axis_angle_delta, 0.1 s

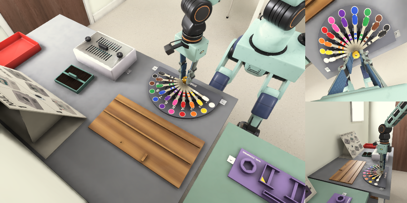R 364 -192 69, 0 1 -100, -23 -97 -1, 23. Base. Camera 860 30 667, -45 -35 -82, -59 81 -3

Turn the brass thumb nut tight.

position: 0.1 -0.1 0.0; rotation: 0.00 0.00 -1.00 27.5; gripper: 0.0
base: 0.0 0.0 0.0
